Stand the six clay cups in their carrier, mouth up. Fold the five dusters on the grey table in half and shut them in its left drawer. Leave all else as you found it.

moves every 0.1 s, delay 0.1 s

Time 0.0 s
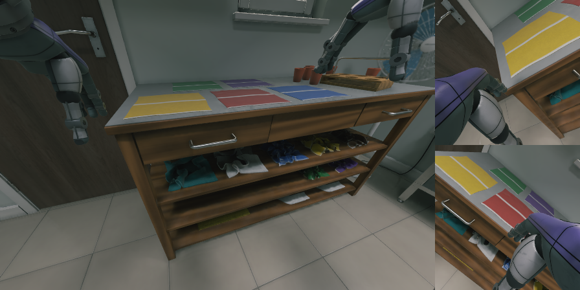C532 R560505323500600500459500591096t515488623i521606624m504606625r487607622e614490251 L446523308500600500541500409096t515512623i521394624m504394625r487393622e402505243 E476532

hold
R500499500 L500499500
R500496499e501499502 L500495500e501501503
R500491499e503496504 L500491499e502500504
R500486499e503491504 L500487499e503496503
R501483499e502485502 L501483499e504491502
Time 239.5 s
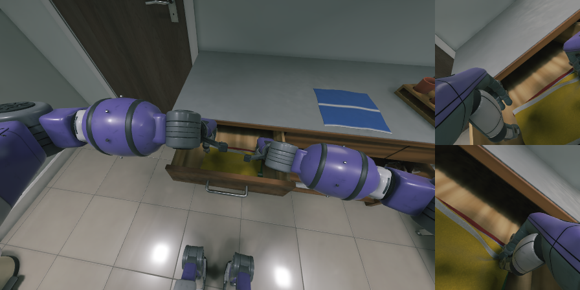C556 R541629324500600501515499599000t515540625i521552626m504551625r487547622e601563261 L493603322500600501477501403035t515478624i521428625m504428625r487428622e411552294 E508556

hold
Rt501508497m500497499
Rt502520491i498488495m501494496
Rt504533485i497480491m501490494
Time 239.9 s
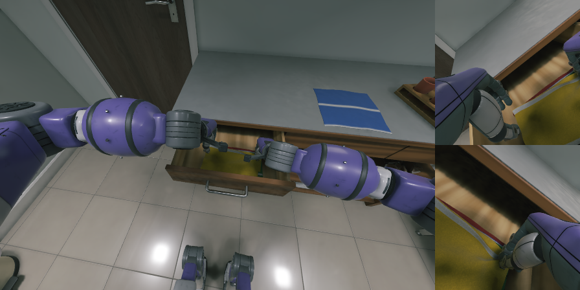C556 R541629324500600501515499599000t515542626i522551626m504548626r487547622e601563261 L493603322500600501477501403035t515478624i521428625m504428625r487428622e411552294 E508556

Rt504535483i497478490m501489494
Rt505533484
hold
hold
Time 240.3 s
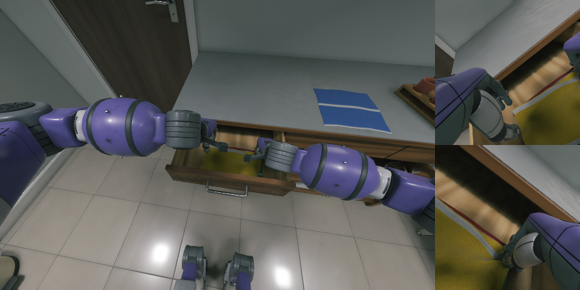C556 R541629324500600501515499599000t514548624i522551626m505546625r487547622e601563261 L493603322500600501477501403035t515478624i521428625m504428625r487428622e411552294 E508556

hold
R500500502
R501500504501500500500
R501500505502500500500
R501500505502500500500
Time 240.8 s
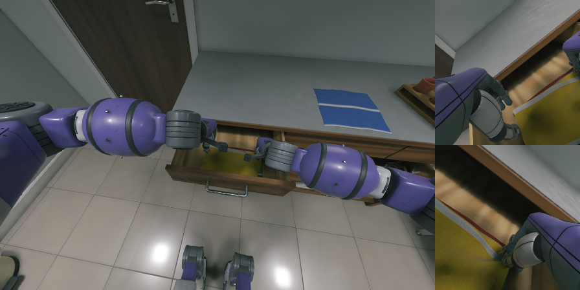C556 R541629325500600501515499599000t515548624i523551626m505546625r487547622e601563261 L493603322500600501477501403035t515478624i521428625m504428625r487428622e411552294 E508556

R500500505502500500500
R501500505
R501500505502500499500
R501500505
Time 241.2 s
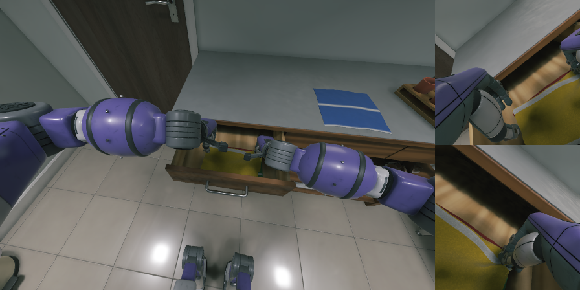C556 R542629327500600504515496599000t515547624i523551626m505546625r487547622e601564261 L493603322500600501477501403035t515478624i521428625m504428625r487428622e411552294 E508556

R500500505502500500500
R501500505
hold
hold
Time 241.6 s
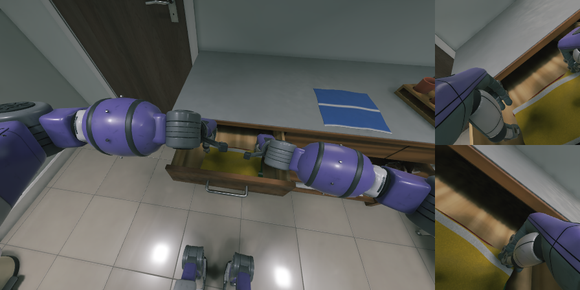C556 R542629330501600507514493599000t515547624i523551626m505546625r487547622e600564262 L493603322500600501477501403035t515478624i521428625m504428625r487428622e411552294 E508556

hold
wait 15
R500489499
R501480498e506489502
R502478497
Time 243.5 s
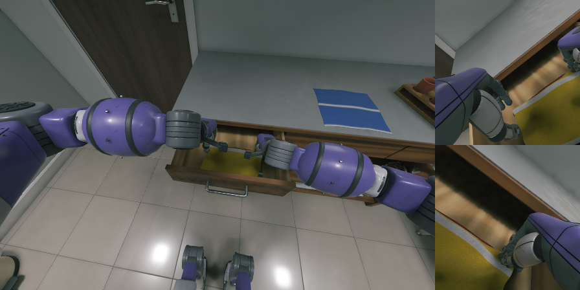C556 R542628330501600507514493599000t515547624i523551626m505546625r487547622e601564262 L493603322500600501477501403035t515478624i521428625m504428625r487428622e411552294 E508556

R502484496
R502491494499500500500
R503494492498500500500t500497500i499498499m498503500r500502500
R503497488498500500500t499495500i499500500m498505501r500504500
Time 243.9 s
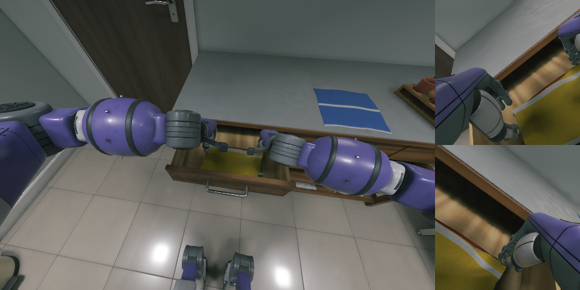C556 R543621328501600506515494599000t515547624i523551626m505546625r487547622e603560261 L493603322500600501477501403035t515478624i521428625m504428625r487428622e411552294 E508556

R503498485498500500500t499495500i499500500m498505501
R504499481497500500500t499498499i500498499
R504499478497500500500i500497499
R504500475497500501500t500502499i500497499m499500500
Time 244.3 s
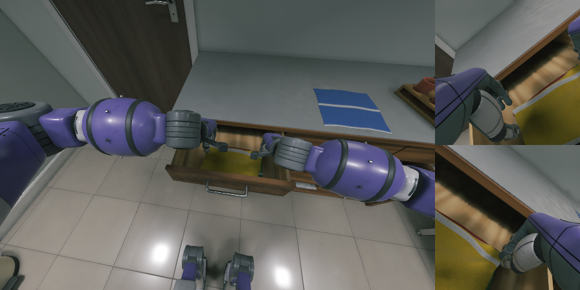C556 R544620322501600503515497599000t514543624i522552626m503550626r487550622e606559258 L493603322500600501477501403035t515478624i521428625m504428625r487428622e411552294 E508556

R503500475t501504499m500499499e508496489
R502499484i499497499
R501500494
R500500499499500500500m501499500
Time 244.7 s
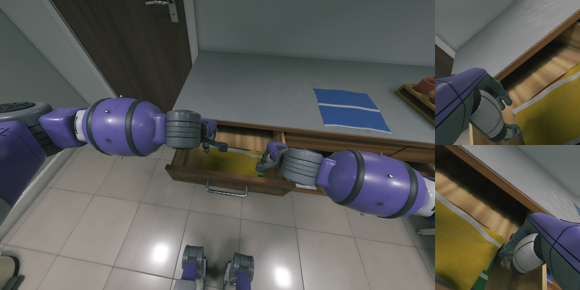C556 R546620312500600501515499599000t514544623i522552626m503550625r487551622e609558254 L493603322500600501477501403035t515478624i521428625m504428625r487428622e411552294 E508556

hold
hold
R503481502m500498499 L501500501
R507463503 L502501501
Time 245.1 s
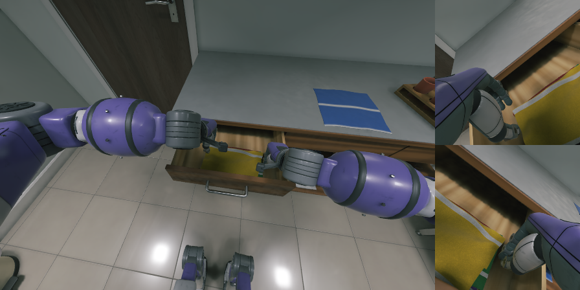C556 R546620312500600500515500599000t514544623i522552626m504551626r487551622e609558254 L493603322500600501477501403035t515478624i521428625m504428625r487428622e411552294 E508556

R511457504 L504501502
R513463505t501503499i500498499 L507502503
R515469507t500499500i500501500m500501500r500502500e510478496 L513502505501498500500
R517472509500499500500t500497500i500502500m500502500r500503500 L520504507501497500500
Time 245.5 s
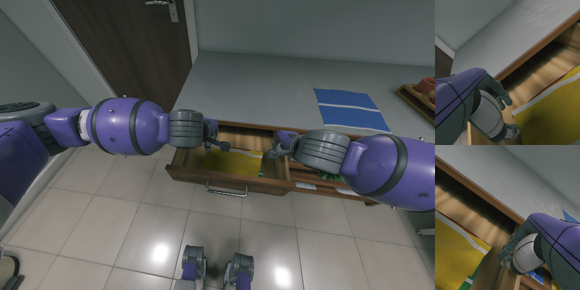C556 R550604314500600500515500599000t514544623i522552626m503550625r487551622e613550253 L495604323500600501477501403035t515478624i521428625m504428625r487428622e413552295 E508556

R520475512t500489500i500508500m500507500r500507500 L529506509501496500500
R524477514500499500500t500495500i500503500m500503500r500503500 L536507510501496500500
R527480516t501492500i500507500m501507500r500507500 L536508510501496500500
R529481518501499500500t501497501i499503500m501504500r500504500 L533509509502496499500t500499500i500501500m500501500r500501500e536508508
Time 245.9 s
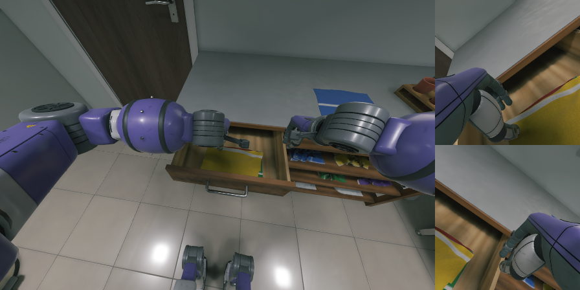C556 R558593318500600500513500599005t514536623i522557626m503555625r487556622e617542250 L506606327500600502482502402035t515478624i521428625m504428625r487428622e425557300 E508556

R532483521501499500500t501492501i499508500m501509500r500508500 L528510508t500495499
R534487522t500497501i500503500m500504500r500503500 L523510507t500499500m500502500r500501500
R537490525500499500500t500494500i500506499m500507500r500507500 L519512506500500500500t500497500i500501500m500501500
R536494524t500490500i500510499m500510500r500510500 L516513505t500494499i500503500m500502500r500501500
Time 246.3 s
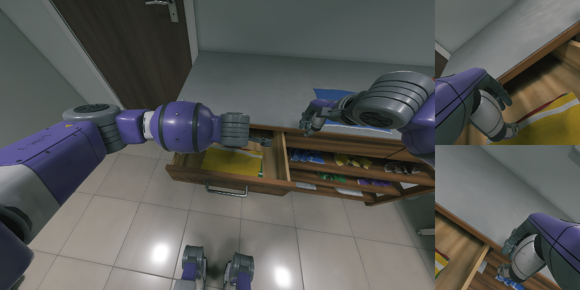C556 R571586327500600501512499599018t515530624i521563626m504563625r487563622e620538246 L518610330501600503485504401031t515475624i521429625m504429625r488429622e438560302 E508556

R524497516t500485500i499515500m500514500r500515500 L514514504t500499500i500499500m500501500
R509499506m500512500 L512514504t500502500i500501500
Ri500506500r500507500 L506509503t500504501
R499500500 L502503501
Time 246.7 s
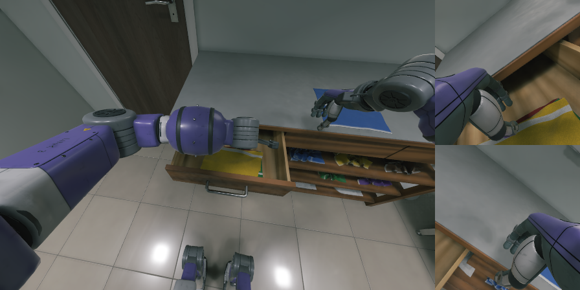C556 R581585333500600500511500599045t514517624i521577626m504577625r487577622e620536245 L524616332500600503486503401028t515473624i521430625m504431625r488430622e444562301 E508556

hold
hold
L500507500
L500514500e501503498
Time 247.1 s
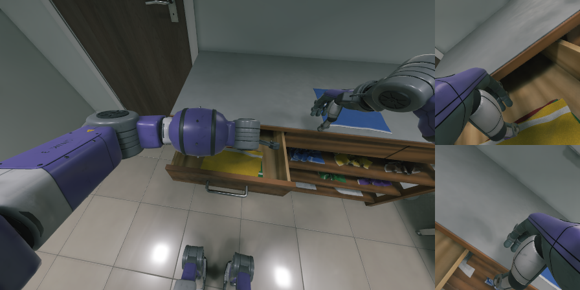C556 R581585333500600501511499599050t514514624i521579625m504579625r487580622e620537245 L525617333501600504485504401030t515476625i521431625m504431625r488430622e445563301 E508556

L500516499
L500514500
L500513500
L500512500
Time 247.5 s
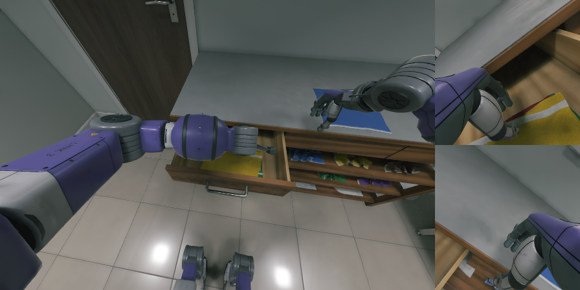C556 R581585333500600501511499599050t514514624i521579625m504579625r487580622e620537245 L525623333500600503486504401030t515476625i521431625m504431625r488430622e446565300 E508556

L500511500
L500510500
L500508500
L500507500
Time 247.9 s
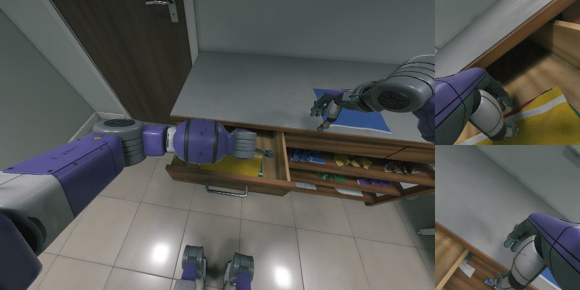C556 R581585333500600501511499599050t514514624i521579625m504579625r487580622e620537245 L525628333501600503485504401030t515476625i521431625m504431625r488430622e446567299 E508556

L500504500
hold
hold
Lt500497500i500502500m500503500r500503500
Lt500495499i500501500m500501500
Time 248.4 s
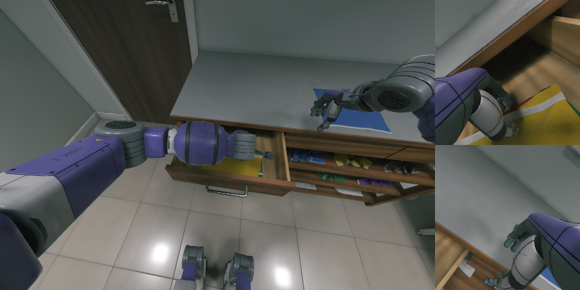C556 R581585333500600501511499599050t514514624i521579625m504579625r487580622e620537245 L525629333501600503485503401030t515476625i521431625m504431625r488430622e446568298 E508556

Lt501487497i500506499m500503499
Lt500499500i500499500m500501500
Lt500494499i500503500m500503500r500503500
Lt499503502i500500501m500501501r500502500
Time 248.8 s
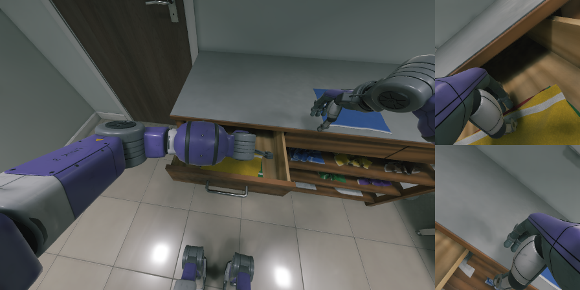C556 R581585333500600501511499599050t514514624i521579625m504579625r487580622e620537245 L525629333501600503485504401020t515468623i521434625m504434625r488433622e446568298 E508556

Lt500502500i500499500r500503500
Lt501490498i500506499m500504499
Lt500499500i500502500m500503500r500502500
Lt500500501i500503501m500504500r500503500
Lt500501500i499500500m500501500
